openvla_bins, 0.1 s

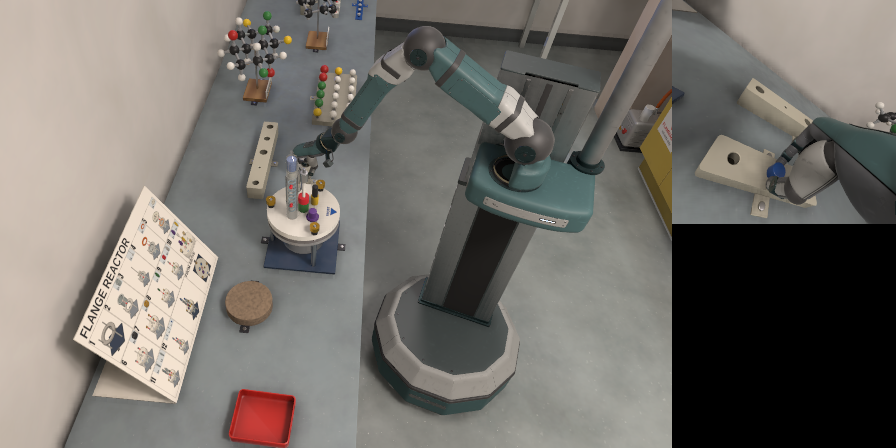R -104 -163 1662, -9 65 76, -91 -36 20, 8, tips 15 28 124, 16 59 125, 6 44 70. Base. Camera 1173, 5 -67 -74

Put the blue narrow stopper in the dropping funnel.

128 122 120 128 128 128 0 128 128 128 128 128 128 128 128 127 128 128 128
